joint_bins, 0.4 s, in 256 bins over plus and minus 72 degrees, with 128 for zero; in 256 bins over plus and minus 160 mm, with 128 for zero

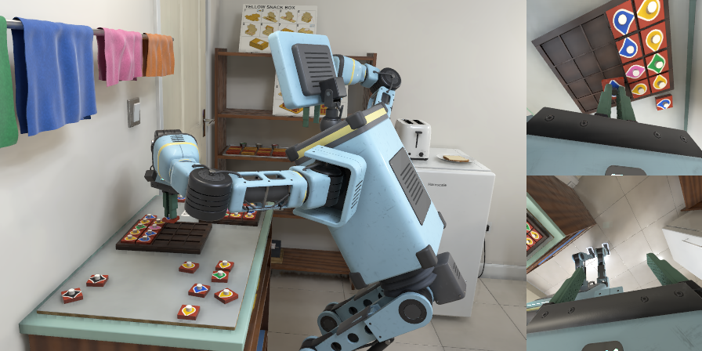R joints 38 129 34 121 143 -96 44, 311 -300 1133, 0 0 -100, 0 -100 0, 110. L joints 130 65 -85 106 97 -101 121, 488 360 934, -1 0 -100, 98 -20 -1, 10. Torso joints 326. Base. Camera -266 1342 1392, 41 -87 -27, -90 -43 3

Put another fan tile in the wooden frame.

128 128 128 128 128 128 128 255 127 121 125 125 126 133 150 0 128 128 128 128
